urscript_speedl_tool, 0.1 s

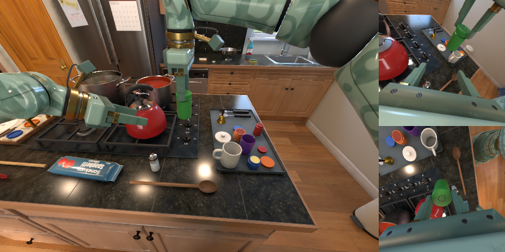R -18 184 383, 1 100 0, -16 1 -99, 46. L -149 231 328, 72 54 43, 60 -17 -78, 76. Base. Head -10 39. Camera 503, 0 63 78, 100 0 0

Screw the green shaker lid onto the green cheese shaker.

speedl(in_tool([-0.005, -0.002, 0.002, 0.01, -0.02, -1.88]), a=5) # right
rq_move(172) # right
speedl(in_tool([0.069, 0.010, 0.094, -0.36, 0.44, 0.45]), a=5) # left
rq_move(79) # left
set_base([0.000, 0.000, 0.00])
set_head([0.00, 0.00])
